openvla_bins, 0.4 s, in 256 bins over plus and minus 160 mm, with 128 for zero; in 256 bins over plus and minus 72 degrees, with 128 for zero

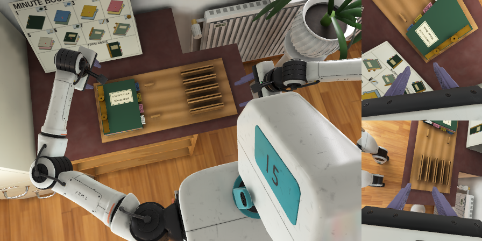R 212 -94 985, -34 12 93, -21 -98 5, 65. L -318 -162 1023, -6 0 100, -34 94 -2, 71. Base. Camera 1913, 0 -26 -96

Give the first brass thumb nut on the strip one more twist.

done
